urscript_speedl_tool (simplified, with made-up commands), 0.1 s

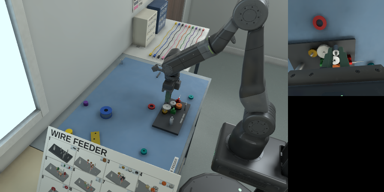R 171 774 917, 0 100 0, 38 0 92, 14. Base. Camera 1688, 4 64 77, 100 -7 0

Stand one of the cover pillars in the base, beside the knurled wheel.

speedl(in_tool([0.000, 0.000, 0.029, 0.00, 0.00, 0.00]), a=5)
rq_move(238)
set_base([0.000, 0.000, 0.00])
